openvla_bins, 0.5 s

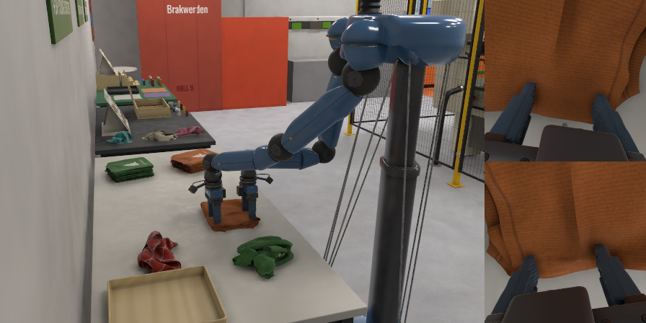R 27 207 1852, 2 97 25, -32 -23 92, 68. L -110 221 1809, 3 97 25, 32 23 -92, 67. Base. Camera 800, 0 -95 -31

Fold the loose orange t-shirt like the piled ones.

132 130 117 128 128 127 243 132 130 118 128 128 130 244 128 128 128
